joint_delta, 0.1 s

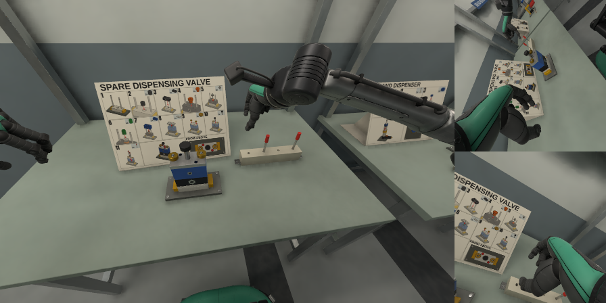R joints 92 57 -71 127 49 -81 78, 520 -129 219, 24 15 -96, 97 -11 22, 27, tips 16 17 124, 15 75 125, 6 44 74, -10 40 66, -21 39 60. L joints 21 59 26 119 94 -101 -46, 411 350 227, 26 11 -96, -36 93 1, 39, tips 16 -20 124, 24 -74 126, 6 -74 125, -10 -40 66, -22 -39 59. Torso joints 220. Base. Head -8 35. Camera 153 -13 454, 71 -12 -69, -14 -99 2

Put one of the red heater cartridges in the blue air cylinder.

R477553527454559531486494t500503500i500496499m500500499r500500499l500501499 L500500499500500500500499m500500500l500501500 B500500500
